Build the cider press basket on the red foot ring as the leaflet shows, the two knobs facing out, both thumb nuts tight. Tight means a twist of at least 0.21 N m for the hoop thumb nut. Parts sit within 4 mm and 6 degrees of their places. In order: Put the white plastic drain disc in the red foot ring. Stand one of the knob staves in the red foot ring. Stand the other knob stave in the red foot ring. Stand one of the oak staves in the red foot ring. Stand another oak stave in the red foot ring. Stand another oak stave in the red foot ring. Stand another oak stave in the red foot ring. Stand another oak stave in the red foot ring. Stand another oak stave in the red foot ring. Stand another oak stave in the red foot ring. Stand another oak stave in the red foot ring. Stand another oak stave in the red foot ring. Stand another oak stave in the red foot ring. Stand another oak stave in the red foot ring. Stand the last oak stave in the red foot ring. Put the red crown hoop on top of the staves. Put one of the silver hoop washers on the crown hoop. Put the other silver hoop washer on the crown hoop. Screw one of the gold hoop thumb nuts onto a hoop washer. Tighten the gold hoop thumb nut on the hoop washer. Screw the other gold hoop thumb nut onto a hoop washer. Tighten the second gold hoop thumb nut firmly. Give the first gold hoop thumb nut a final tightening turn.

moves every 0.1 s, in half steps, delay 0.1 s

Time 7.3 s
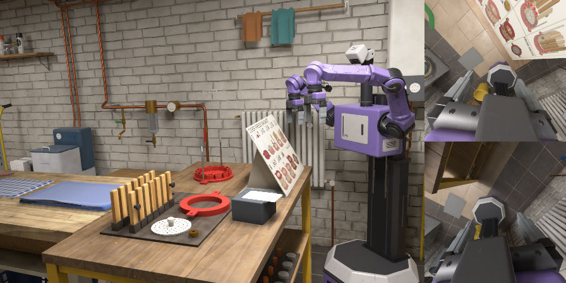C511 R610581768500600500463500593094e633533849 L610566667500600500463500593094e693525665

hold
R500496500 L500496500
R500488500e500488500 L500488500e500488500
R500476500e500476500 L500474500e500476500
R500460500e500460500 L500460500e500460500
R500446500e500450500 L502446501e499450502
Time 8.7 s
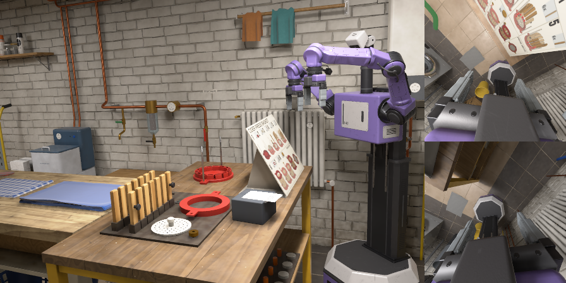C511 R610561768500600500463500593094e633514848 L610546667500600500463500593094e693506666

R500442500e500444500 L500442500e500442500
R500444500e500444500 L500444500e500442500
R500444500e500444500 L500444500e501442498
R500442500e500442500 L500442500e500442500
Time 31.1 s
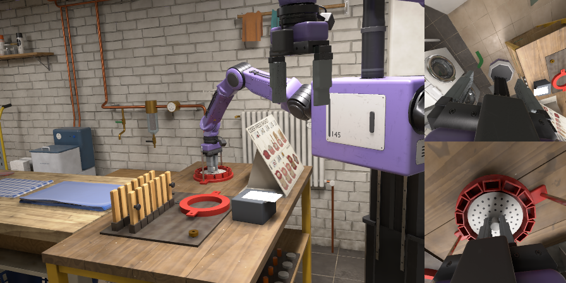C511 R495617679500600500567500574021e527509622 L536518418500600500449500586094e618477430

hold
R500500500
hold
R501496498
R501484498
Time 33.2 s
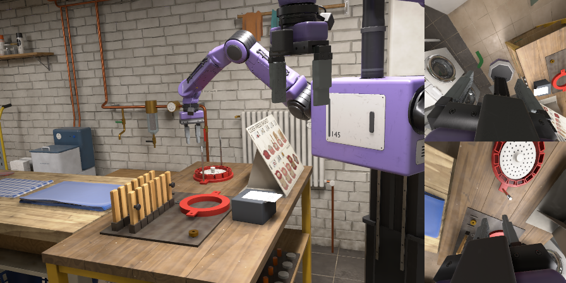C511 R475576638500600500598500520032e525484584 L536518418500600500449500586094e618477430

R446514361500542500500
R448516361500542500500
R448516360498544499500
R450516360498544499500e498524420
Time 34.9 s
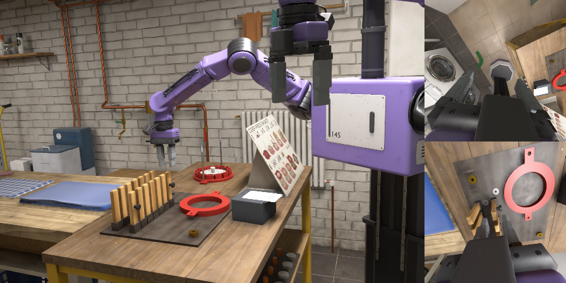C511 R455584583500600499592500462032e523493551 L536518418500600500449500586094e618477430

R497546501
R497560501e480532496
R498560499
R500550500
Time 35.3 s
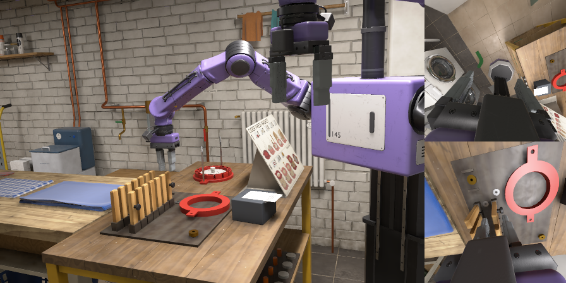C511 R454590583500600499592499462032e521495551 L537518418500600500449500586094e618477430

R500530500
hold
hold
hold
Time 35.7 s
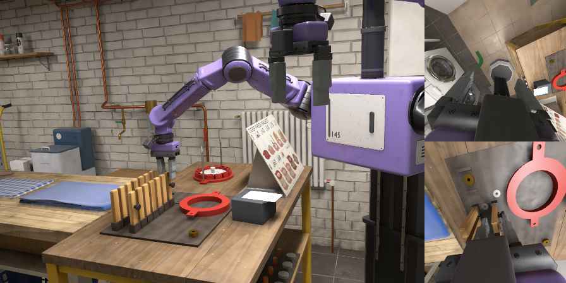C511 R454596583500600499592499462032e519499551 L536518418500600500449500586094e618477430

R500500500500500500468
hold
hold
hold
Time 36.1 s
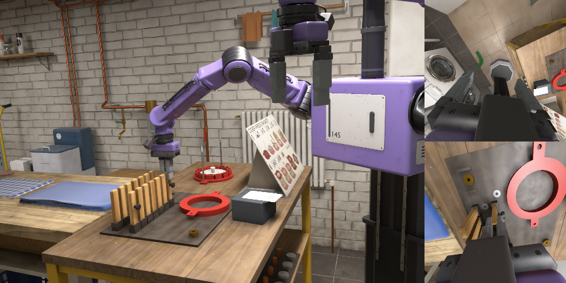C511 R454596583500600499592500462011e519499551 L536518418500600500449500586094e618477430

R502498501
R502482501
R500462500500498500500
R501424503500496500500
R501394509500492500500
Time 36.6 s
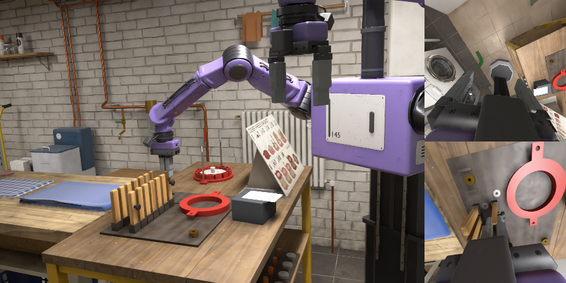C511 R454593583500600499593500462011e520498551 L536518418500600500449500586094e618477430

R505394523500480500500
R509412537500466500500e523458520
R511438550500454500500
R512454554500448500500
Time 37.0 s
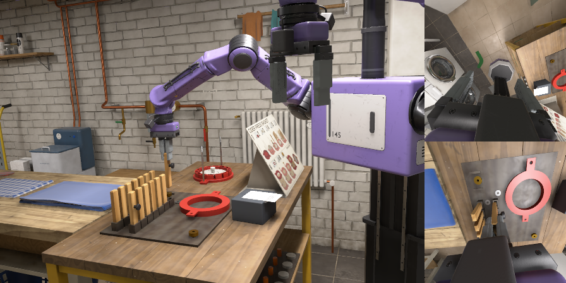C511 R455578586500600499596500473011e524490553 L537518418500600500449500586094e618477430

R511462556500446500500
R513464557500446500500
R514464555500446500500
R514464555500448500500
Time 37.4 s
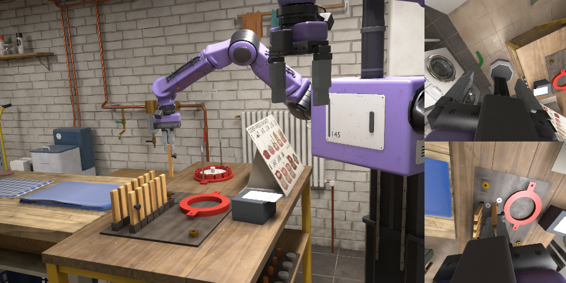C511 R457571595500600499600500502011e526486558 L536518418500600500449500586094e618477430

R512464554502446501500
R511464556502446501500
R511464556500446500500
R513464557500448500500e509486538
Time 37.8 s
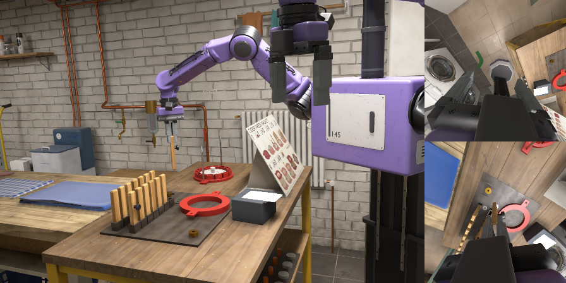C511 R459566604500600500595500531011e527482565 L536518418500600500449500586094e618477430

R513466557500448500500
R513466557500448500500
R513470557500446500500
R513472557500446500500
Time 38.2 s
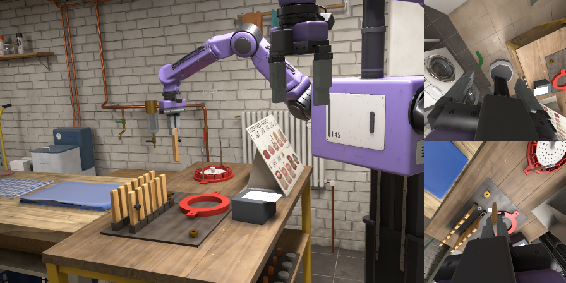C511 R461560613500600499582501557011e529480571 L536518418500600500449500586094e618477430

R513476559502446501500
R513480559502446501500
R512482561500448500500
R514484561500448500500
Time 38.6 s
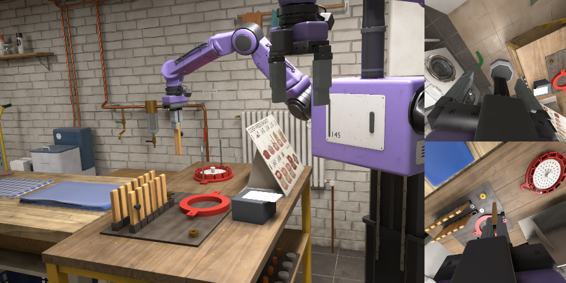C511 R463557622500600499562501578011e531478578 L536518418500600500449500586094e618477430

R515488564500448500500
R515492564502446501500
R515494564502446501500
R513496563500446500500
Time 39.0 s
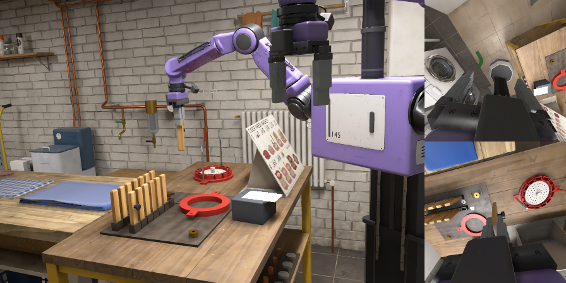C511 R465555632500600499537501593011e533478587 L536518418500600500449500586094e618477430

R513498563500446500500
R515502566500448500500e500512540
R515502566502448501500e495514530
R515504566502448501500e493516529
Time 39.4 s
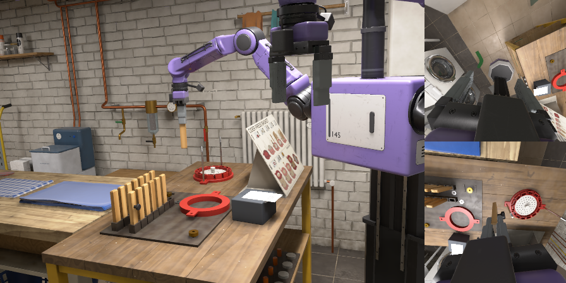C511 R467555642500600499509501600011e534479595 L536518418500600500449500586094e618477430

R515504564500446500500e491518527
R515504564500446500500e494520532
R515506566500446500500e493522534
R515506566502446501500e492524531
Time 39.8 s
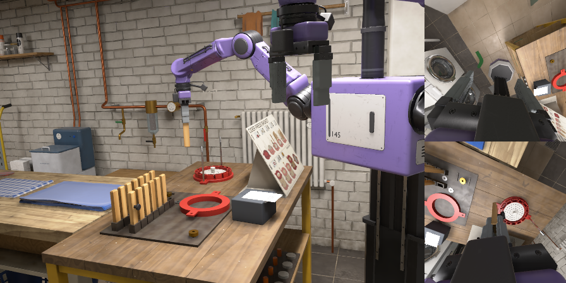C511 R469555652500600499480501598011e533481600 L536518418500600500449500586094e618477430

R515506566502446501500e495524534
R515508566502446501500e492526533
R515508564500448500500e493528536
R513510563500448500500e494530538
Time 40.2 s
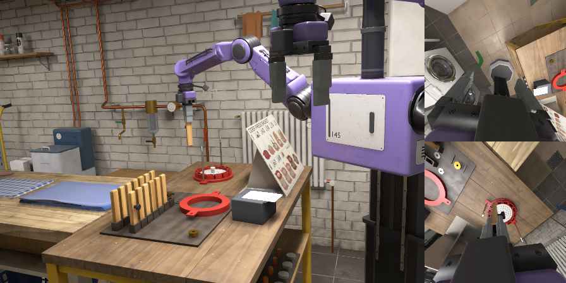C511 R472556662500600500452500588011e532485605 L536518418500600500449500586094e618477430

R515510564500448500500e493534536
R515510566500446500500e496538539
R515510566501446503500e497538541
R515510566502446501500e499542542
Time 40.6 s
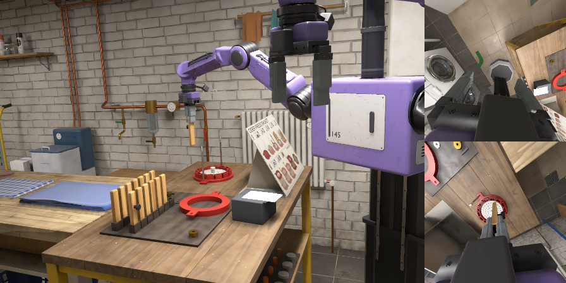C511 R474558672500600499429501570011e531491611 L536518418500600500449500586094e618477430

R513510563502448501500e497544541
R515510559500450500500e499548542
R511508550500458500500
R509506537500468500500
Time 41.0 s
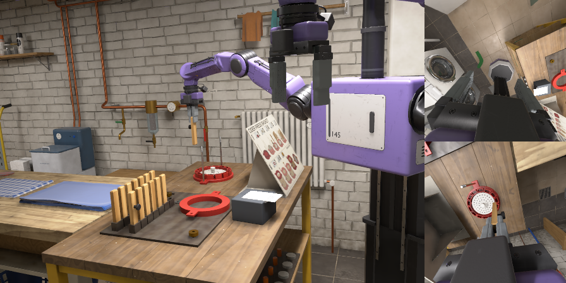C511 R476560682500600499412501548011e530497618 L536518418500600500449500586094e618477430

R505504523
hold
hold
hold
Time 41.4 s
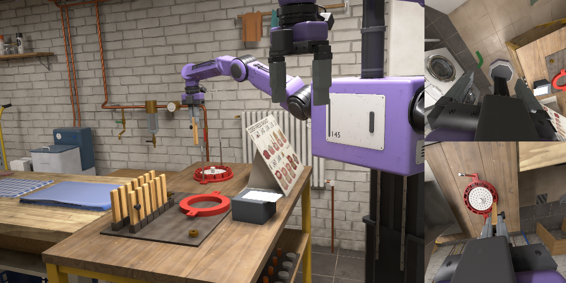C511 R477560686500600499408500538011e531502622 L536518418500600500449500586094e618477430

hold
hold
R501510498
R501526496
R501554496502500501500
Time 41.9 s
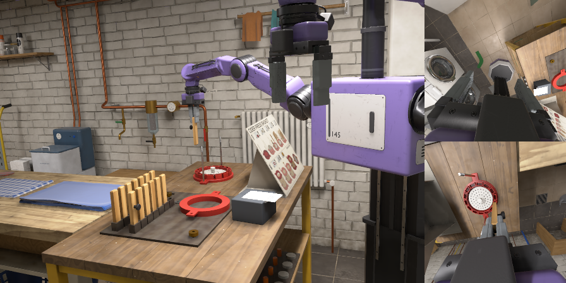C511 R477561686500600500408500538011e531502622 L536518418500600500449500586094e618477430

R501582496
R501606498
R500618500
R502614501502500501500
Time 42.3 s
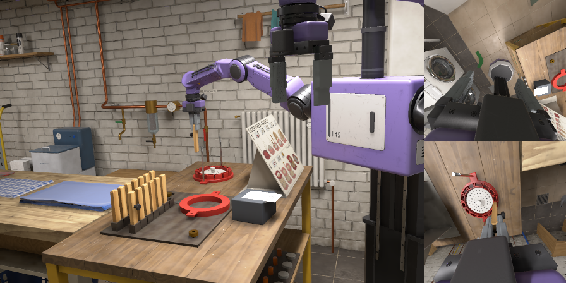C511 R477571685500600500407500538011e530503621 L537518418500600500449500586094e618477430

R500600500
R500578500
R500560500
R500546500
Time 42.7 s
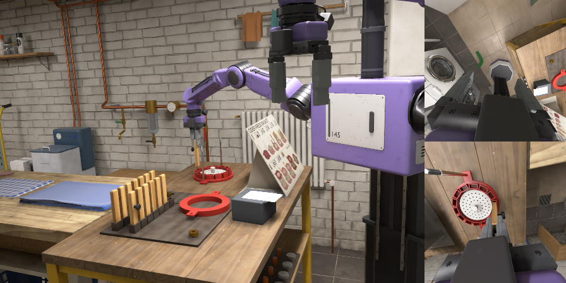C511 R477588686500600501408500538011e528509623 L536518418500600500449500586094e618477430

R500536500
R500524500
hold
hold
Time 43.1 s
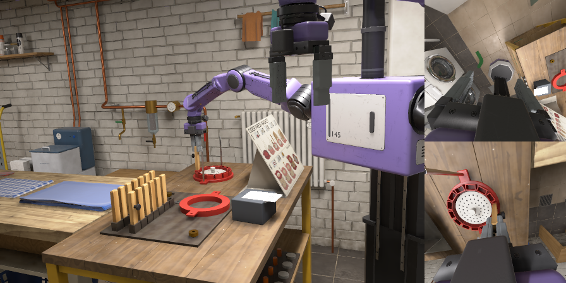C511 R477595686500600501407500538011e527512624 L536518418500600500449500586094e618477430

hold
hold
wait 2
R499502497
hold
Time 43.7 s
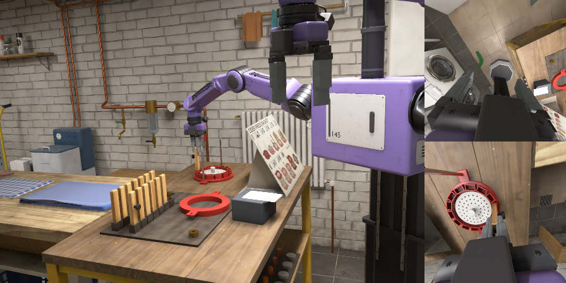C511 R477595686500600501407500538011e527512624 L536518418500600500449500586094e618477430

hold
hold
hold
R498502499499500502521
hold
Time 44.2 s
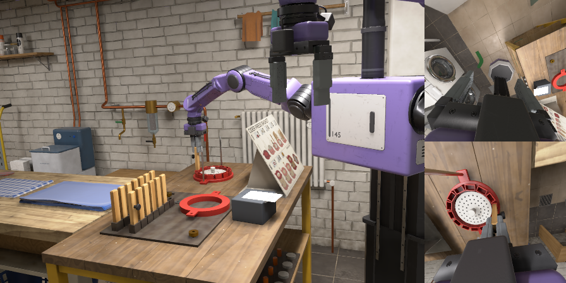C511 R477595685500600502407500538011e527512623 L537518418500600500449500586094e618477430

hold
hold
R502490501
R502472501
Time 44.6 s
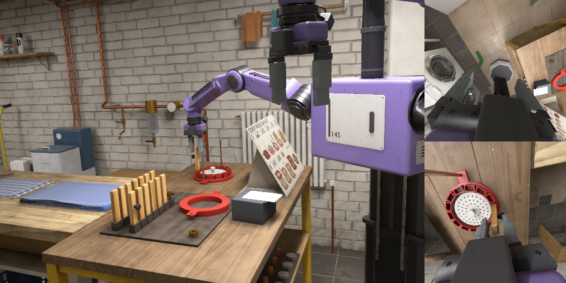C511 R477596685499600501407499538032e527512623 L536518418500600500449500586094e618477430

R501442498
R499406496498500499500
R493398470e502442467
R482416431
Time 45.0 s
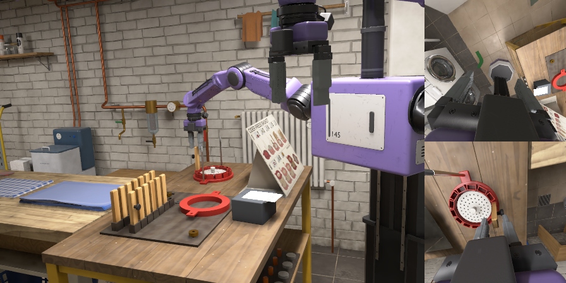C511 R477589685499600501407499538032e528508622 L536518418500600500449500586094e618477430

R472448392
R463476366
R458492354
R460502351
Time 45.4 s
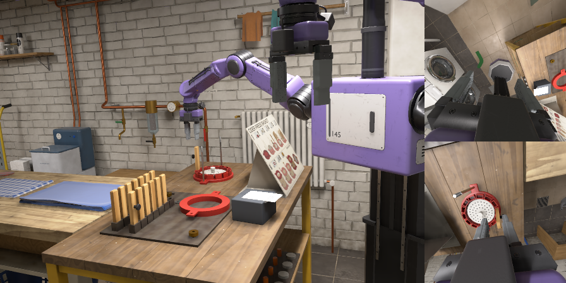C511 R473578672499600501408499538032e526497612 L537518418500600500449500586094e618477430

R460506351
R462508351e487470410
R460508349e487476410
R460508349e488484412
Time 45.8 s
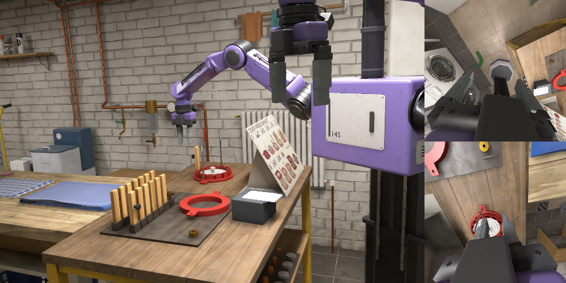C511 R466578649499600501408499538032e524489598 L536518418500600500449500586094e618477430

R458508348e491488417
R458508350e492494420
R459508352498500499500e492498422
R460508351
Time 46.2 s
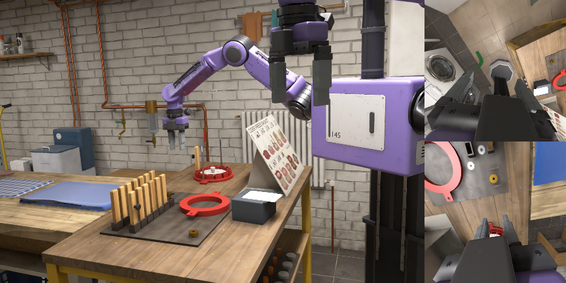C511 R460579626499600501408499538032e523487584 L536518418500600500449500586094e618477430

R460508351
R460510351
R460510351
R460508351
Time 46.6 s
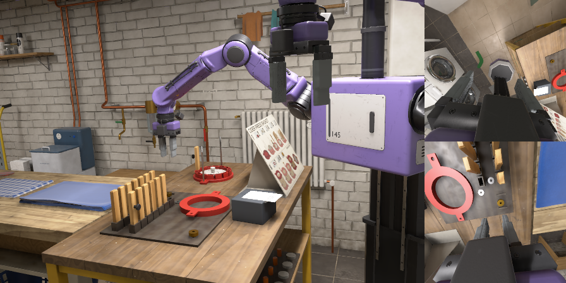C511 R453581602500600501408500538032e522487572 L536518418500600500449500586094e618477430

R458508350e492528434
R459508352e489534436
R460508351e489540438
R459508352e487544443
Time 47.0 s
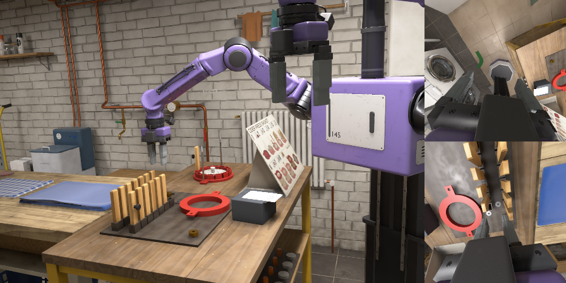C511 R446582579500600501408500538032e520491562 L536518418500600500449500586094e618477430

R458510350e485550447
R458510350e482558452
R459510352e480566458
R460508355e477576465
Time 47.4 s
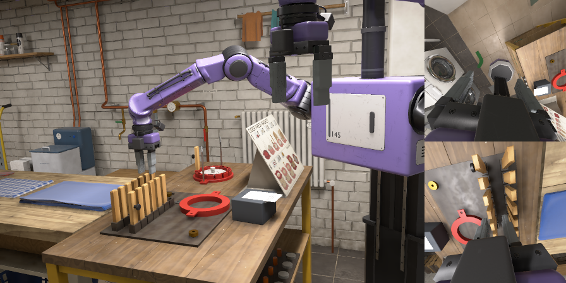C511 R440583556500600501408500538032e518499553 L536518418500600500449500586094e618477430

R466508371e477580474
R472506397
R482504433
R491502463
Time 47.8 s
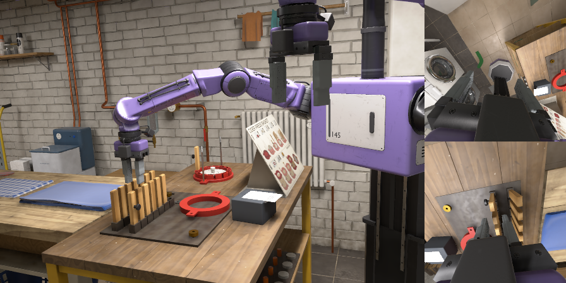C511 R434585535500600501408500538032e515511548 L536518418500600500449500586094e618477430

R496500486
hold
hold
hold
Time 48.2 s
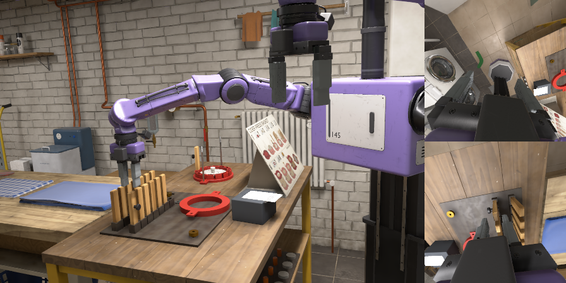C511 R433585530500600500408500538032e513515548 L536518418500600500449500586094e618478430

R498510499
R498522499
R498542499
R500556500
R500556500
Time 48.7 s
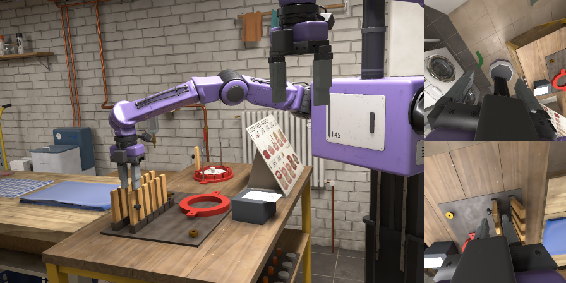C511 R432588530500600500408500538032e513516548 L537518418500600500449500586094e618478430

R500548500
R500530500
hold
hold
